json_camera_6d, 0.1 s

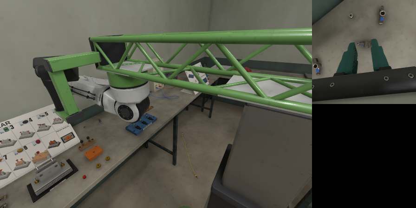R -323 15 1143, -21 41 89, 92 -23 33, 30. Base. Camera 1504, -5 -88 -48
{"arm": {"position": [-0.323, 0.015, 1.143], "rotation": [-0.339, -0.880, 0.331, 0.917, -0.231, 0.327], "gripper": 0.030}, "base": [0.000, 0.000, 0.000]}

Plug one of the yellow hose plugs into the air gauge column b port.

{"arm": {"position": [-0.323, 0.015, 1.143], "rotation": [-0.340, -0.880, 0.332, 0.917, -0.230, 0.327], "gripper": 0.030}, "base": [0.001, 0.009, 0.000]}
